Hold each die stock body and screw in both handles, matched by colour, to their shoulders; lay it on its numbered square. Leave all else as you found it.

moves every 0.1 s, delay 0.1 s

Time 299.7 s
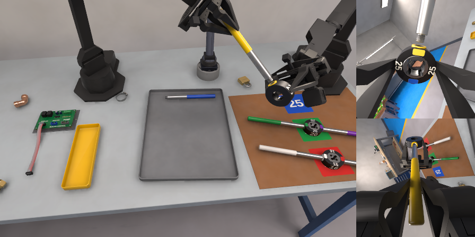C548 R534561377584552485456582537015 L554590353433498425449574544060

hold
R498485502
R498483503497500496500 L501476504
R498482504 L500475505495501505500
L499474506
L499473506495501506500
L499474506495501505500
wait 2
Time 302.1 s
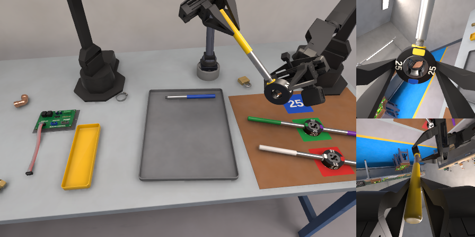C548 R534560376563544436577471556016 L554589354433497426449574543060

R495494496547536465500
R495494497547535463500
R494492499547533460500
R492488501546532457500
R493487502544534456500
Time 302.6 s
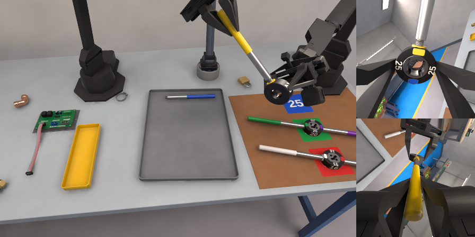C548 R533561375557558442560422480016 L554589354433497426449574544060

R494487503543537458500
R495485504541539459500
R495485505541540460500
R495484504536536464500
R495483503529530469500
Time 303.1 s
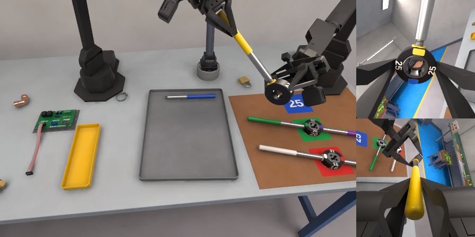C548 R533563376559562448491441420015 L554589354433497426449574543060

R495483502518521478500
R495482501509512486500
R495482501
hold
R495482501498501496510
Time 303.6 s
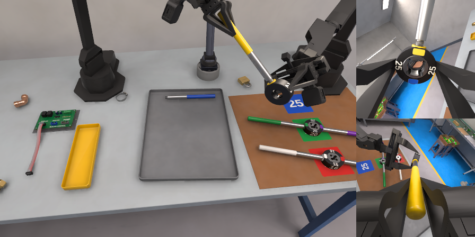C548 R533563376559562449462466414015 L554589354433497426449574543060

R495482501498500496504
R495482501497500497507
R495482501487490506500
R495482500473475519527
R496481500460463530500
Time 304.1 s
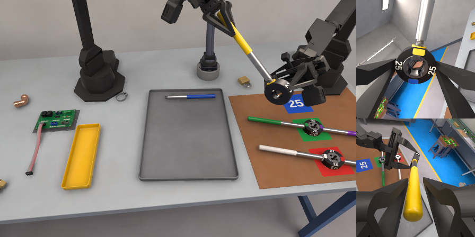C548 R533563376559562448468459414030 L554589354433497426449575543060

R496481499454457535500
R497480499452456536500
R497480499451455537500
R498480500451455537500
R499480502452455536500
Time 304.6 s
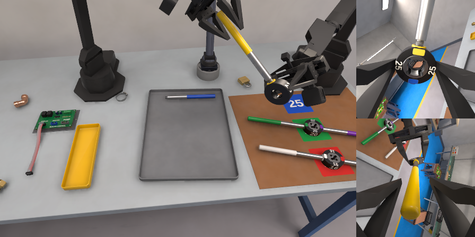C548 R533562375560560447544420460048 L554589354433497426449575543060

R499481503452455536500
R499481503453456536500
R499482503453456536500
R499482504452456536500
R499483504452456535500
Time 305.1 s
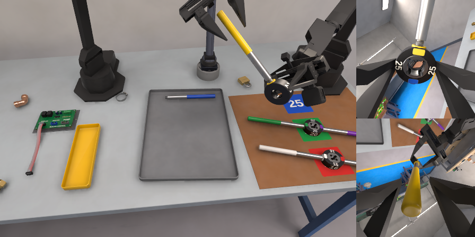C548 R534561375562559447578459547048 L554589354433497426449575543060

R499483504453456535500
R498485505453456536500
R496487505454457537500
R495488505453457537500
R495488505453457536500
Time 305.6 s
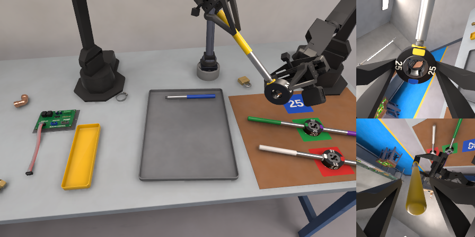C548 R535561376564558449532540586048 L554589354433497426449575543060

R495487505453456536500
R495488505453456537500
R494488504453456537500
R493488503452456537500
R493487502452456537500
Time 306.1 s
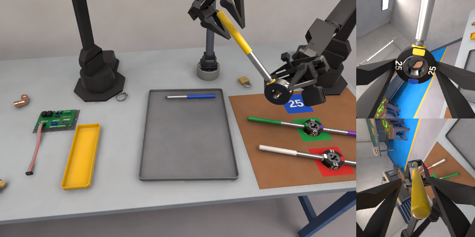C548 R535562377563560451453580538048 L554589354433497426449575543060

R493487502452456537500
R492488501452456538500
R492487501452456538485
R492487500452456538500
R493486500453456537500
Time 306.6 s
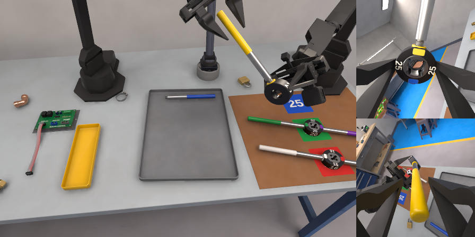C548 R534562377562561450422537450039 L554589354433497426449575543060

R494485500462465528500
R494485501476479516500
hold
hold
R495486503499499498500
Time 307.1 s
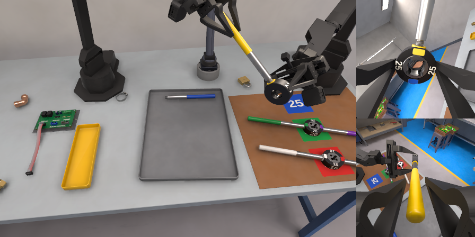C548 R534563377561562450443489418033 L554589354433497426449575543060

R494487504500500498467
R494488504
hold
R495486503
hold
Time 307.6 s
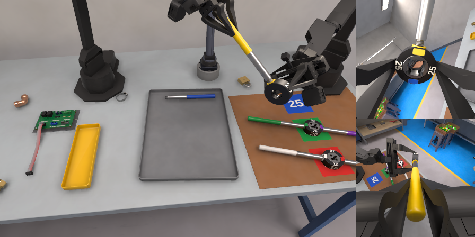C548 R534563377560563450444489418016 L554589354433497426449575543060

hold
R495486503502502495500
R496485503514515484500
R497485504529529471500
R498484504540541462500
R498483503544545458500
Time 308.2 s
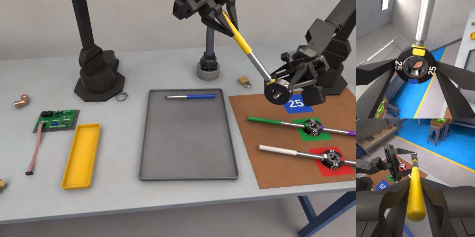C548 R534563377561563451429515431015 L554589354433497426449575543060

R498483502545547457500
R498482501545547457500
R497482500545547456500
R497482499545547457500
R496482499545547457500
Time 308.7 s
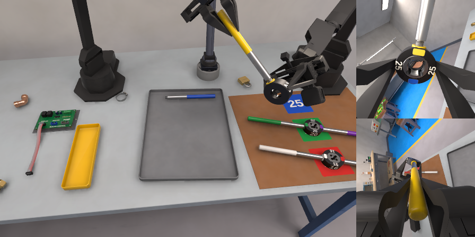C548 R535562378562562452436576514016 L553589355433497426449574543060

R496483498545547457500
R496483498545547457500
R496483498545547456500
R495483498544546457500
R495483498544546457500
